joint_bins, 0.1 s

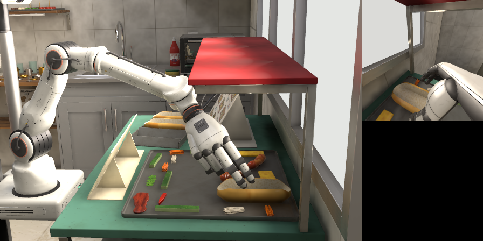R joints 18 24 84 -56 39 94, 788 -307 86, 54 1 -84, 13 -99 7, 106, tips 21 3 177, 34 130 178, 9 130 178, -14 57 94, -30 55 84. Torso joints 341. Base. Camera 720 -1406 540, -8 96 -27, 100 8 -2

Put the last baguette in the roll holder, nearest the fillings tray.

127 132 122 126 135 132 198 128 128 128 128 128 128 128 128 128 128 128 128 128 128 128 128 128 128 128
